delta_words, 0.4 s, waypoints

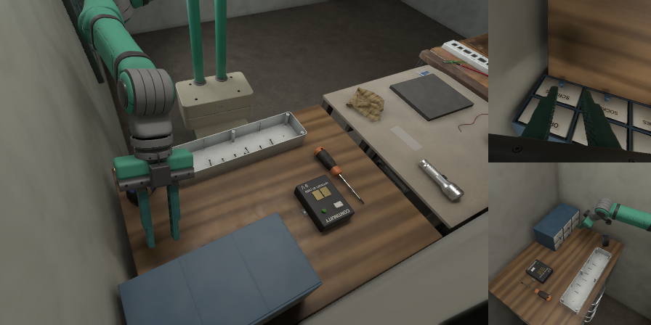R -130 519 204, 4 82 -56, 88 23 41, 36. Camera 613, 5 80 60, 100 -6 0

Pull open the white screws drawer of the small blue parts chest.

R left 11 down 39 near 37 tipnear 3 ccw 1
